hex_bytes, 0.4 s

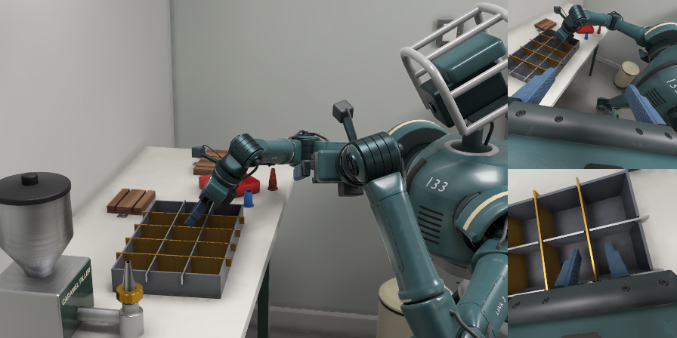R -136 671 1514, -59 81 6, 11 0 99, 38. L 136 419 1131, -16 45 88, 99 5 16, 110. Base. Camera 713, 0 34 94, 100 -1 0

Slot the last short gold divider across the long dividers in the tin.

88E804727800800800A72800800800800800800000800800800
